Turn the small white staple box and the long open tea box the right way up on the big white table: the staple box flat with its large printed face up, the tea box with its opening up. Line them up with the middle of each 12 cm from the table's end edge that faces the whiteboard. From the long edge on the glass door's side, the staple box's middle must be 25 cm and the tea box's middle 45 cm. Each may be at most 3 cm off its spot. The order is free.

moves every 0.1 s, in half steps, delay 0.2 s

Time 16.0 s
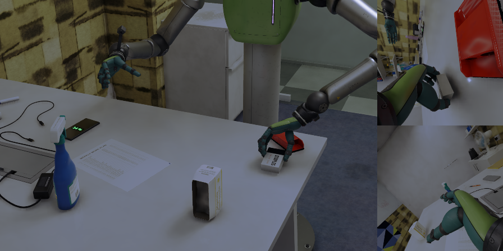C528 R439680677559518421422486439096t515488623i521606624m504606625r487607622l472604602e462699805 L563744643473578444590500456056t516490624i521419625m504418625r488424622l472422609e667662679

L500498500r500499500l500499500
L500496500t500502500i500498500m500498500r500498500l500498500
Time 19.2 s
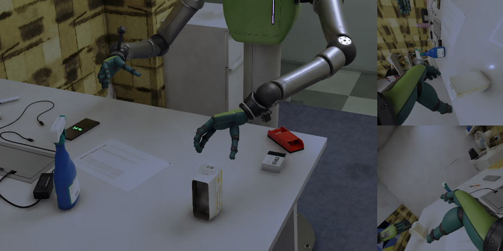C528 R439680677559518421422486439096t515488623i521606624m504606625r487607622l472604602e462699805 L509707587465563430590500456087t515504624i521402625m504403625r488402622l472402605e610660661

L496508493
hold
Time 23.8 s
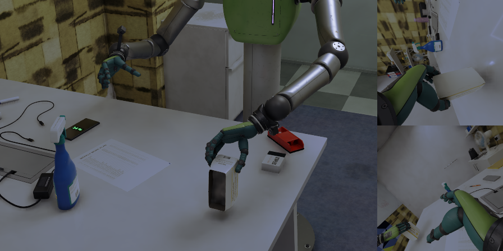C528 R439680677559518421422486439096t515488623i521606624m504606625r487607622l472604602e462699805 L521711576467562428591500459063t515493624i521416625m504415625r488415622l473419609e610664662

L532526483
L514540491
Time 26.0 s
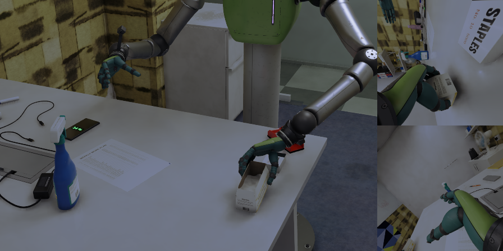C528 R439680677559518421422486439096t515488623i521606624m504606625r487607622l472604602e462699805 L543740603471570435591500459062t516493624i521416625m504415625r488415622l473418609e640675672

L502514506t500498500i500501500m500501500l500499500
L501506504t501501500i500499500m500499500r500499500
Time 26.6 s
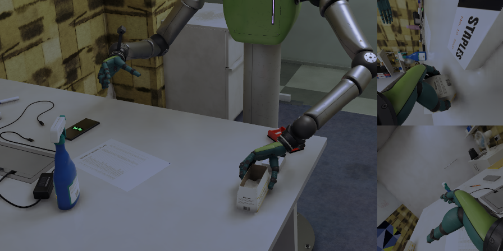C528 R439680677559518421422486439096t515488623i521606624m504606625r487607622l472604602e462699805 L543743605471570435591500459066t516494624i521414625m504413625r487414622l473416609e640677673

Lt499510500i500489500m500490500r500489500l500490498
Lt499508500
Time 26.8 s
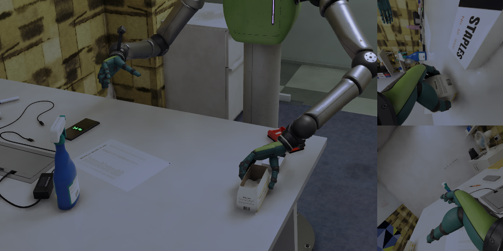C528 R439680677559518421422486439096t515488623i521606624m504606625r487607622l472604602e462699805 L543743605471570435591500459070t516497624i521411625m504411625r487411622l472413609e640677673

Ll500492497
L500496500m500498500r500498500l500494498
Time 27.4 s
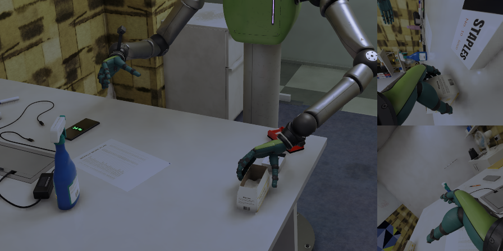C528 R439680677559518421422486439096t515488623i521606624m504606625r487607622l472604602e462699805 L544738605471570435591500459096t515510624i521397625m504397626r487397622l472399604e642673671

L515406533
L518408544
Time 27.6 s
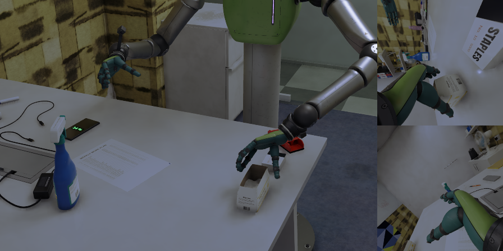C528 R439680677559518421422486439096t515488623i521606624m504606625r487607622l472604602e462699805 L545729607471570435591500459096t515512623i521394624m504394625r487394622l472396602e647665669

L522414550
L522426548
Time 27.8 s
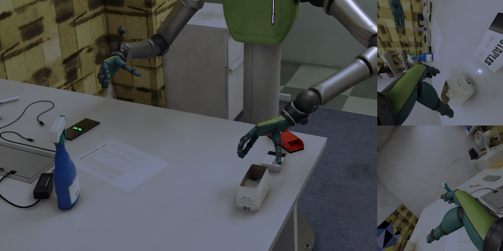C528 R439680677559518421422486439096t515488623i521606624m504606625r487607622l472604602e462699805 L547719612471570435591500459096t515512623i521394624m504394625r487393622l472396602e653658669

L516444537
L510462524
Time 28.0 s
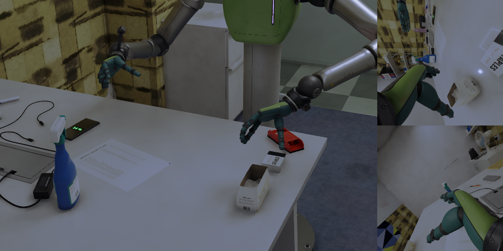C528 R439680677559518421422486439096t515488623i521606624m504606625r487607622l472604602e462699805 L549711617471570435591500459096t515513623i521394624m504394625r487393622l472396602e659654670

L504480511
L501494504
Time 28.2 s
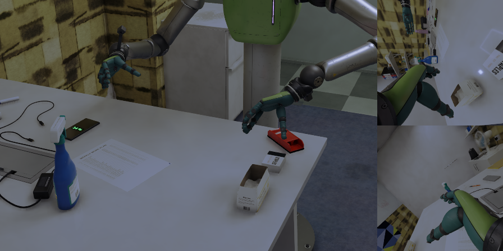C528 R439680677559518421422486439096t515488623i521606624m504606625r487607622l472604602e462699805 L551706620471570435591500459096t515513623i521394624m504394625r487393622l472396602e662652671

hold
hold
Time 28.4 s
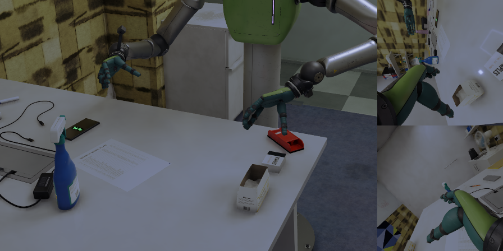C528 R439680677559518421422486439096t515488623i521606624m504606625r487607622l472604602e462699805 L551705621471570435591500459096t515513623i521394624m504394625r487393622l472396602e662652672

hold
hold
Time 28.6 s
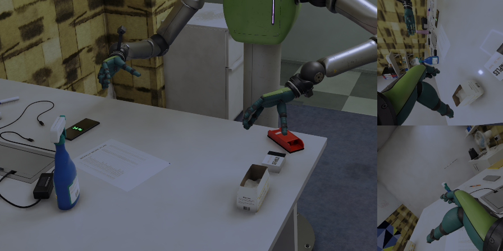C528 R439680677559518421422486439096t515488623i521606624m504606625r487607622l472604602e462699805 L551705621471570435591500459096t515513623i521394624m504394625r487393622l472396602e662652672

hold
hold
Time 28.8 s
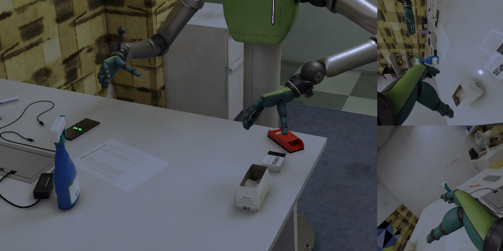C528 R439680677559518421422486439096t515488623i521606624m504606625r487607622l472604602e462699805 L551705621471570435591500459096t515513623i521394624m504394625r487393622l472396602e662652672

hold
hold
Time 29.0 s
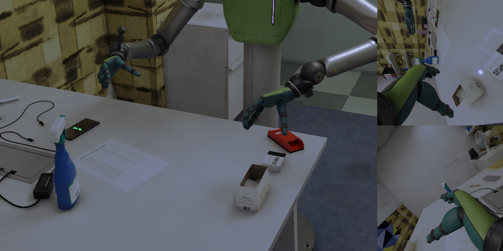C528 R439680677559518421422486439096t515488623i521606624m504606625r487607622l472604602e462699805 L551705621471570435591500459096t515513623i521394624m504394625r487393622l472396602e662652672

done
